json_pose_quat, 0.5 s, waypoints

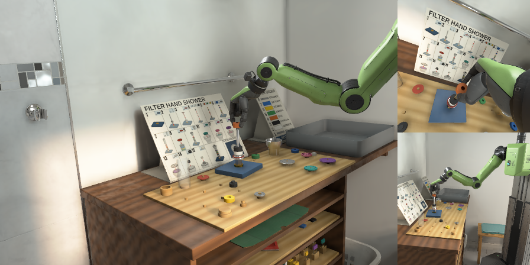R 623 -330 189, 15 14 -98, 69 -73 0, 15, tips 15 25 124, 15 65 125, 6 45 63, -10 43 56. Base. Camera 513 915 427, 19 -96 -21, -98 -19 -6
{"arm": {"position": [0.623, -0.330, 0.189], "rotation": [0.039, -0.924, -0.367, -0.098], "gripper": 0.015, "thumb": [0.015, 0.025, 0.124], "index": [0.015, 0.065, 0.125], "middle": [0.006, 0.045, 0.063], "ring": [-0.010, 0.043, 0.056]}, "base": [0.000, 0.000, 0.000]}

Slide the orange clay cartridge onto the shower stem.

{"arm": {"position": [0.623, -0.330, 0.128], "rotation": [0.041, -0.917, -0.384, -0.096], "gripper": 0.001, "thumb": [0.016, 0.040, 0.120], "index": [0.017, 0.051, 0.121]}}
